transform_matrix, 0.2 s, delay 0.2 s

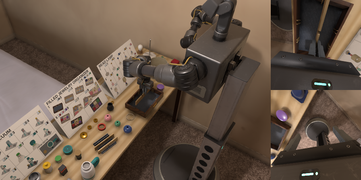R 280 -268 181, 0 0 -100, -58 -81 0, 110. L 459 21 107, -1 0 -100, 100 7 -1, 5. Base. Camera -267 1065 1410, 43 -56 -71, -78 -62 1
right matrix: 0.812 -0.584 0.001 0.280 -0.584 -0.812 0.003 -0.268 -0.001 -0.003 -1.000 0.181; gripper: 0.110
left matrix: -0.075 0.997 -0.007 0.459 0.997 0.075 0.003 0.021 0.003 -0.007 -1.000 0.107; gripper: 0.005
base: 0.000 0.000 0.000

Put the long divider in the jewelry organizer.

right matrix: 0.812 -0.584 0.001 0.280 -0.584 -0.812 0.002 -0.267 0.000 -0.002 -1.000 0.182
left matrix: -0.075 0.997 -0.002 0.459 0.997 0.075 -0.001 0.021 -0.001 -0.002 -1.000 0.095; gripper: 0.000
